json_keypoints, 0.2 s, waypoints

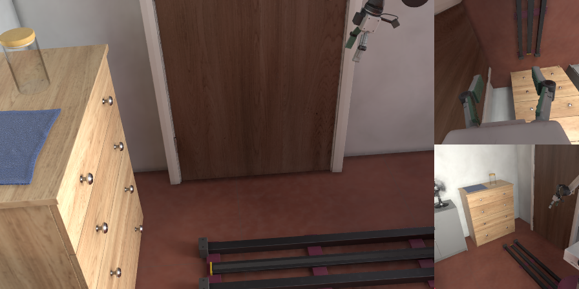R 670 -252 863, 33 0 -95, 0 100 0, 92. Base. Camera 1160 1306 1687, 1 -79 -61, -100 4 -7
{"arm": {"points": [631.1, -251.4, 976.1, 670.1, -308.0, 862.9, 670.2, -196.1, 862.4]}, "base": [0.0, 0.0, 0.000]}

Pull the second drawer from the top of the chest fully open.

{"arm": {"points": [652.2, -200.4, 971.6, 712.2, -251.0, 867.5, 712.3, -149.1, 867.8]}}
